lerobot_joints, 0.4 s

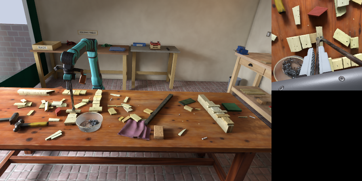R joints 2 12 81 -10 91 -100, 761 -68 1011, -8 -17 -98, -99 -13 10, 10. Base. Camera 1882 379 1543, -90 3 -44, 2 100 4
{"j1.pos": 2.4, "j2.pos": 11.7, "j3.pos": 80.8, "j4.pos": -10.1, "j5.pos": 91.2, "j6.pos": -100.1, "grip.pos": 9, "forward.pos": 0.0, "left.pos": 0.0, "turn_left.pos": 0.0}

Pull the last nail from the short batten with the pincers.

{"j1.pos": 2.6, "j2.pos": 11.8, "j3.pos": 80.5, "j4.pos": -10.1, "j5.pos": 91.5, "j6.pos": -100.4, "grip.pos": 22, "forward.pos": 0.0, "left.pos": 0.0, "turn_left.pos": 0.0}
